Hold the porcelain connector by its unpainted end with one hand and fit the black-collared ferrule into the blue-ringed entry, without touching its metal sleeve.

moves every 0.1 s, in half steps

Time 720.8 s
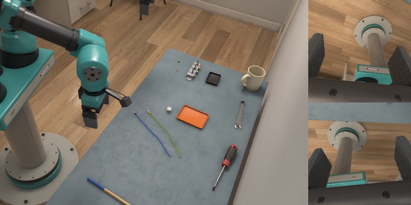C546 R469681412500600501478501402094 L503666554500600500478500402094

hold
R503502504500502500500 L503504495500506500500
R504508509500504500494 L506512485503514499495
R507514516500506500500 L513522473504526500500
R512520523500508500495 L521530459504540500496
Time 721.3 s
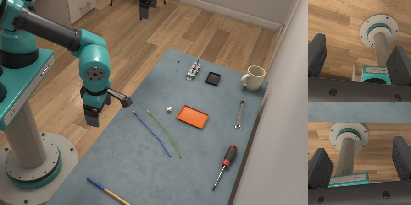C546 R470682414500600501475501403088 L504668550500600501467501406089

R516524529498510499500 L523538451505548498500
R518526533499512497496 L525542447506552497496
R517526535501514498500 L526542446506554497500
R517528532500512500496 L527540444507554499496
R517528532498512499500 L526542446507554499500
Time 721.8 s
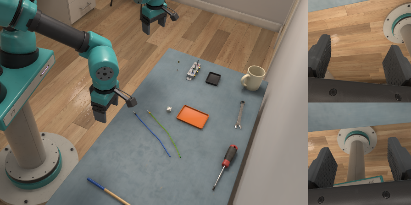C546 R474689423501600500465500406075 L511679536504600507426507433077

R517528532498512499495 L525542447505554498497
R516526534501514498500 L526542446506556497500
R518528533501514498496 L526542446506556497496
R518528533500512500500 L525542447507554499500
R517528532498512499496 L525542447507554499497
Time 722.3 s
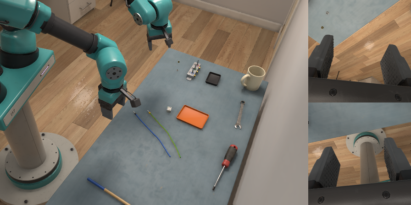C546 R480698433501600499452500412062 L519692519510599510402511485067

R517528532499512497500 L525542447506554497500
R517528532501514498496 L525542447506554497496
R517530532500514500500 L525542447505554498500
R517530532498512499496 L526540448505554498497
R517530532499512497500 L524540449506554497500
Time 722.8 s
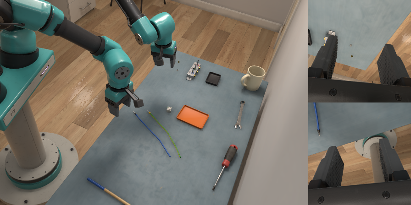C546 R484706441502600498442499419054 L526704505517598509408512537060

R516530529501514498496 L523540451508554498500
R516530529500514500500 L522540453507554499500
R516530529500512500497 L522542453505554498495
R515532531499512497500 L523542451506554497500
R514532528499514497497 L522540453506554497500
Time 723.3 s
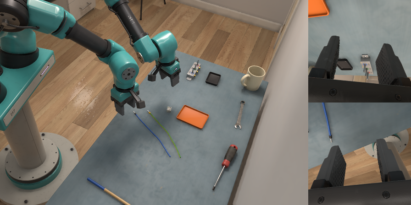C546 R488715450503600497431500427044 L532715491523597506440509579055

R514532528500514500500 L521540454505554498500
R514532528500514500497 L519538458505554498496
R514534528499514497500 L519540458505554498500
R512524520499510497500 L516536463505548498500
R505510507500504500500 L509520480504528497500
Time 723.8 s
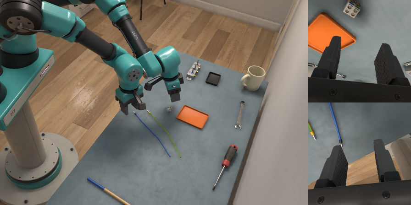C546 R492723456503600496424500436041 L537725480525597500483504598051

L503504495
hold
hold
R498502499 L500500500500500500497
R496506500500502500500 L500504496502506501500
R493510501500504500500 L502508492502512501495
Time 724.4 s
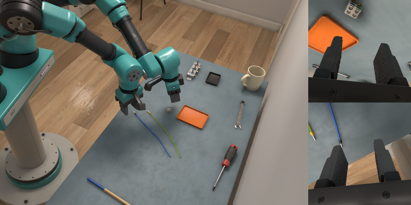C546 R491723456503600496423500436041 L537725480525597500486504599048

R487518499500506500500 L503514486503522499500
R480526498500508500500 L506518481503530499495
R479528497500510500500 L506524476503532499500
R480526498500508500500 L505528478504532500494
R485520498500506500500 L504530484503524499500
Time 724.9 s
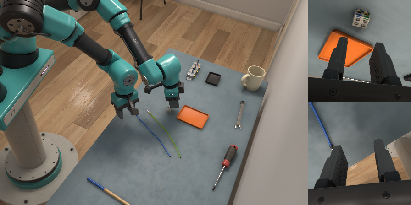C546 R486729456502600496419500442041 L538731475525597496513501599034

R489514499500504500500 L502532492503516499496
L499532497
L498530499
R499500502 L498526499
L498518499
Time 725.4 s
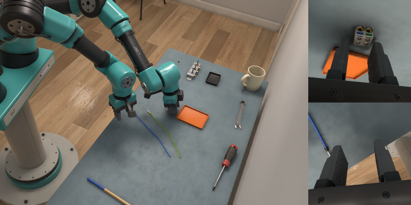C546 R485731456502600496418500443041 L538739473525597496520499598030

R500500500
hold
L500500500498500499471
hold
hold
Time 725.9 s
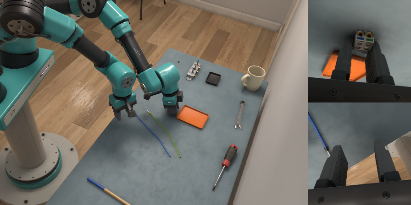C546 R485731456502600496418500443041 L538740473525597495520500598020

hold
hold
hold
R502500501 L499494502501492503500
R504502505 L498488503503484504500
R505502507 L497482505503472506500
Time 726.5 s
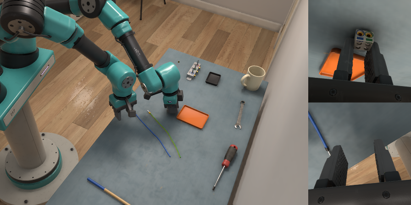C546 R485731456502600496418500443041 L538740474524597496516500599019

R509502509 L494476510504460509500
R510502510 L490476513504454509500
R509502512 L489480517507452508500
R508502511 L486482517506450510500
R508502511500502500497 L483484518506452510500
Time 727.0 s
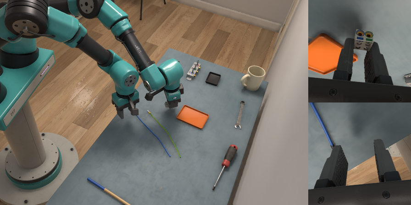C546 R488732459502600496418500443041 L536734477516598509476495597019

R509504512 L483486518506452510500
R509502509 L488492514503468506500
R504500505 L494498506501488503500
R502500501
L501500498
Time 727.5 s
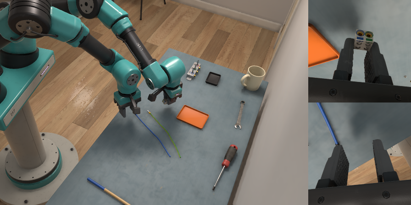C546 R489733461502600496417500444038 L533731480507599515450491586019

hold
hold
hold
L497498505502492501500
L495496513503482504500
L491494520503470506500
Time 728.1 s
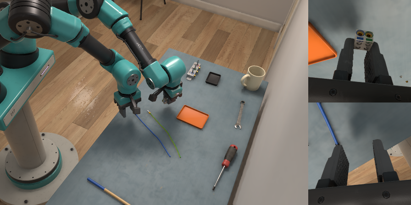C546 R489733461502600496417500444038 L532731481504599516445489583019

L486492524504460509500
L483490527504454509500
L480492528506450510500
R503500504 L477492524506450510500
R505502507 L476492523506450510500
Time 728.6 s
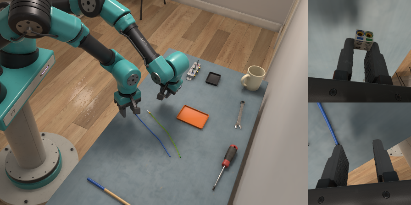C546 R489733461502600496417500444038 L528729488490598518419481555019

R509504512 L477492521504450509500
R514504517501498498500 L475494520505450512500
R516504520 L471494518505450512500
R516506520498500499500 L471494516504452509500
R516506520 L472494514504454509500
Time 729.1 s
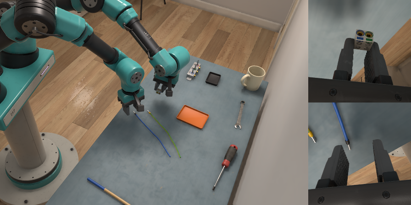C546 R493734466503600496417500444038 L520727494472595513405471506019

R515504518 L474494513504456509500
R511504513 L481496510503466506500
R508502511 L487496507502478505500
L494498503501490503500
hold
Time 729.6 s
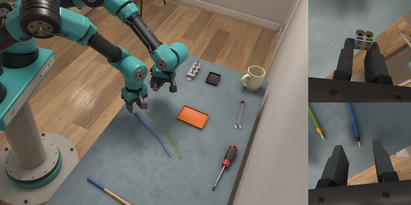C546 R496735469503600495417500444038 L515726496464593506408466479019

hold
hold
R502504497500498500497
R506508494500498500489
R508514490502498501500
R509518489502498501492
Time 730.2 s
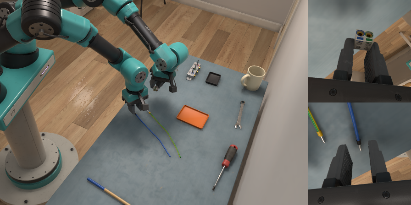C546 R497736468503600496418500442027 L515726496464593507408466479019

R512520486
R512520486502498501496
R509522489
R508522490
R506518494
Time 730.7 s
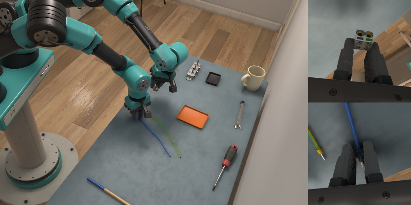C546 R499742465502600497419500441015 L515726496464593507408466479019

R504512497
hold
hold
R500500500
R500500500500502500485
hold
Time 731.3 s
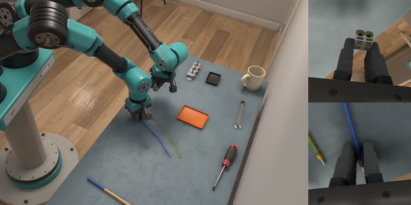C546 R500744464502600497419500442010 L515726496464593507408466479019

hold
hold
hold
hold
R502492501505498496500 L497500496502496501500
R504484500511496488500 L494500494501492503500
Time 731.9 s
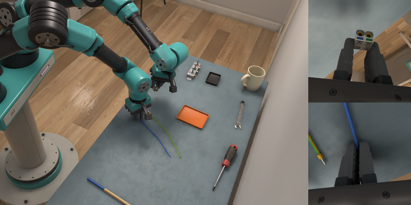C546 R500743464504600498419502442005 L515726496464593507409466478019

R507476499518496480500 L490500490501488503500
R512472500523494474500 L487500486501484503500
R516472500528494470500 L483498481503480504500
R517476498530492471500 L483498481503480504500
R515480497525494475500 L484500484501484503500
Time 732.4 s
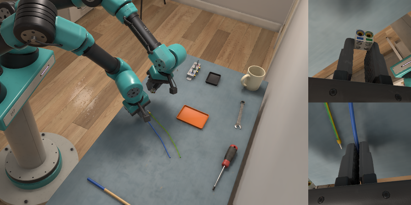C546 R504736464527594521426534441005 L511726492460592502414464464019

R514484499519496478500 L487500486501486503500
R514486496518496480500 L487498486501488503500
R514490496518494480500 L487498486501488503500
R512492500517494482500 L487500486501488503500
R512492500519496483500 L487500486501488503500
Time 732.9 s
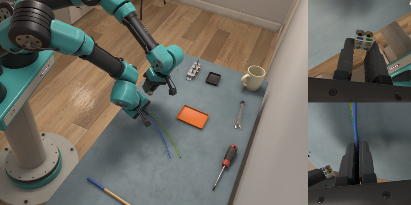C546 R507733464543582538438557447005 L507726488458591498420462453019

R513490498520494481500 L486498483501488503500
R512490500520494481500 L486498483501488503500
R513490501521494479500 L485500482501486503500
R512488502523492476500 L481500480501484503500
R511488501527492472500 L477498476503482504500
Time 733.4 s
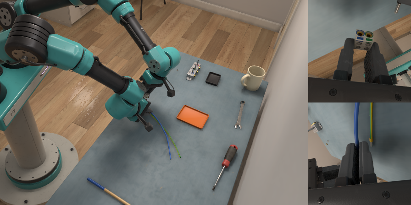C546 R511730464555564553453576456005 L503726483456590493428461443019

R509486505531492469500 L473498471503480504500
R505488507531492469500 L474500469502482505500
R501490507527492472500 L476500473500484504500
R499494506520494477500 L481500480501488503500
R497496505512496486500 L489498487502492501500
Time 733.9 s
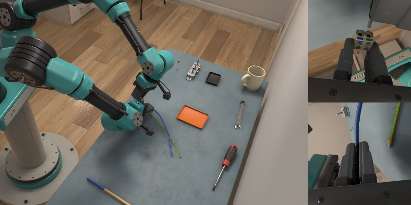C546 R512727465564534569477594474005 L496725476455588488439459432019

hold
R499500502503500499500 L498500499
hold
hold
R498504503
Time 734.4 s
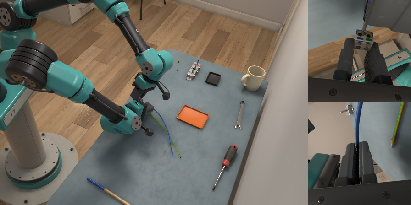C546 R512727465565531570480595477005 L496725475455588487440460431019

R496506507502500501500
R494506506
R493502505
R493500505
R494500506
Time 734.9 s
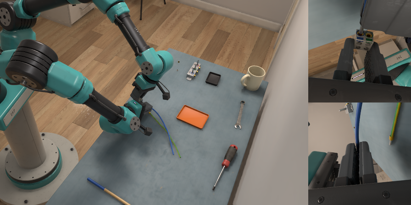C546 R511728467565530570479595478005 L496725475455588487440460431019

R495500504
R496500503
R499500502
hold
hold
R499500502
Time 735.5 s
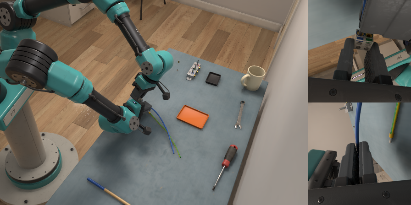C546 R510728468565530570479595478005 L496725476455588488440460431019

R495500504
R493500505
R493500505
R492500507
R493500508
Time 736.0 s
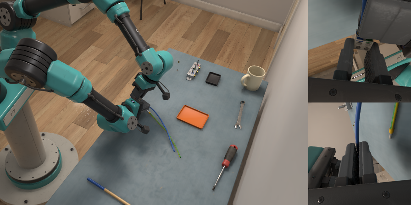C546 R508728469565530570479595478005 L496725476455588488440460431019

R494500506
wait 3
R499500502
R500500500
R503500499
hold
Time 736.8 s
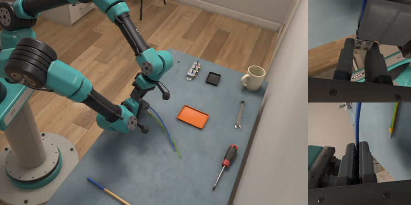C546 R508728469565530570479595478005 L496725476455588488440460431019

R501500498
hold
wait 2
R500500500500500500512
hold
R499500502
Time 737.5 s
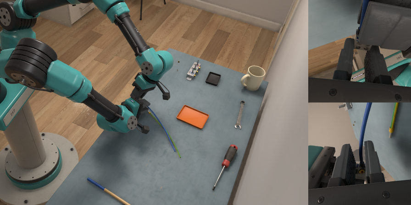C546 R508728469565530570479595478017 L496725475455588488440460431019

hold
R496498495
R491494483499500502500
R482490467498500503505
R474486449495500504500
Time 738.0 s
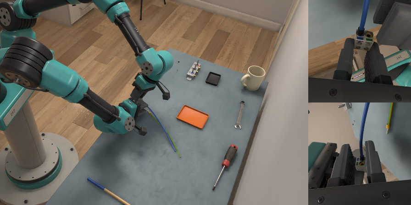C546 R505726464564532570478595477022 L496725475455588487440460431019

R469484437492500507507
R468480430491500509500
R471482429491500509503
R474484428488500509500
R477486442488500509500
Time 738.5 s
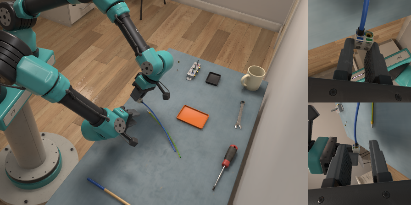C546 R497721445561543566471590468028 L496725476455588487440460431019

R485490457492500507500
R493496476
R499498490499500502500
hold
hold
hold
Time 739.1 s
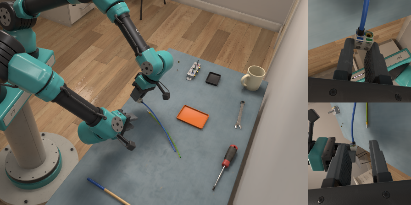C546 R495720440560546565468589466028 L496725475455588488440460431019

L497504496505500496500
L494510494509500491500
L489518491515500485500
L486526488521500479500
R498500499 L483532486526500478500
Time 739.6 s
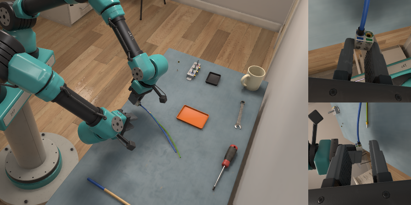C546 R495720440560546565468589466028 L493729474464593498437474427019

L484538487526500478500
L488540489522500480500
L490540492519500483500
L494530494510500490500
L497520498506500494500
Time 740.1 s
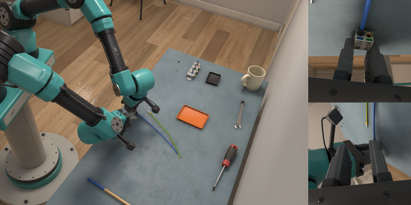C546 R495720440560546565468589466028 L490739471479597515435498424019

L500512500
L500504500
hold
hold
L500500500500500500510
hold
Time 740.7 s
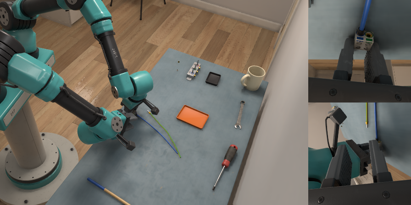C546 R495720440560546565468589466028 L490741471481597517435500424023

hold
hold
L499492502
L497480505
L491462511500500500507
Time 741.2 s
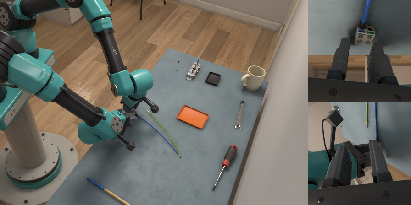C546 R495720440560546565468589466028 L490738472481597517435500424029

L486444522
L482432529500500500511
L479432534
L482444533
L485460526
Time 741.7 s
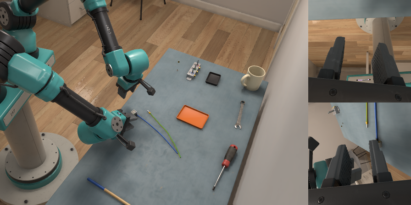C546 R495720440560546565468589466028 L485721480481597516435500424042

L492478514
hold
L499498502500500500503
L500500500
hold
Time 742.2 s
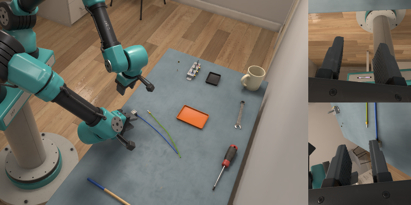C546 R495720440560546565468589466028 L484719481481597517435500424045

hold
hold
hold
hold
hold
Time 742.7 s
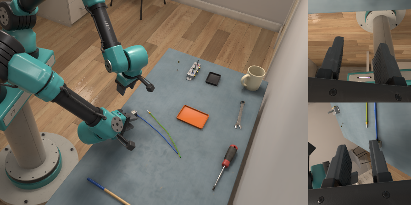C546 R495720440560546565468589466028 L484719481481597517435500424045

hold
hold
hold
hold
hold
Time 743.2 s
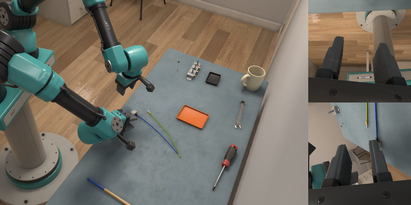C546 R495720440560546565468589466028 L484719481481597517435500424045

done
